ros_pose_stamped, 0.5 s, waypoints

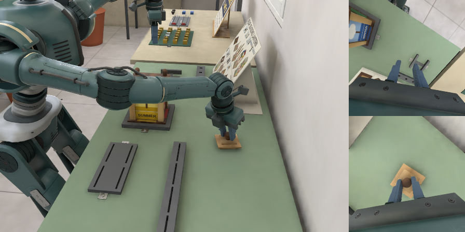R 644 -67 38, 21 27 -94, 81 -58 1, 24. L 342 336 215, 0 0 -100, -26 96 0, 32. Base. Camera 564 -963 621, -9 86 -51, 99 11 1
right_pose: {position: {x: 0.6437, y: -0.0674, z: 0.0376}, orientation: {x: -0.876, y: -0.451, z: -0.156, w: 0.075}}
right_gripper: {position: 0.0242}
left_pose: {position: {x: 0.3419, y: 0.3356, z: 0.2148}, orientation: {x: 0.133, y: -0.991, z: 0.000, w: 0.001}}
left_gripper: {position: 0.0324}
base: {forward: 0.0000, left: 0.0000, turn_left: 0.000}

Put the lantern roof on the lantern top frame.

right_pose: {position: {x: 0.6431, y: -0.0668, z: 0.0516}, orientation: {x: -0.876, y: -0.451, z: -0.156, w: 0.075}}
right_gripper: {position: 0.0001}
